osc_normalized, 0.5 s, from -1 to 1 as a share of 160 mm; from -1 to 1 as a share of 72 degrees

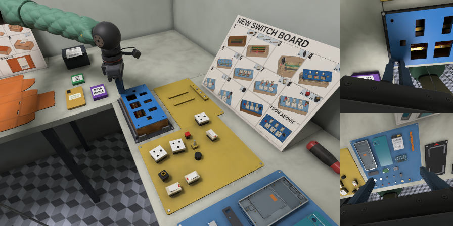R 703 -313 234, 0 0 -100, 0 -100 0, 110. L 530 414 59, 0 0 -100, -33 -95 0, 13. Base. Camera 459 -242 489, 28 69 -67, 90 -42 -6

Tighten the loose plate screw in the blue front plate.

[0.000, 0.000, 0.000, 0.000, 0.000, 0.000, -1.00, 0.000, -0.004, 0.000, -0.001, 0.002, 0.804, 0.76, 0.000, 0.000, 0.000]
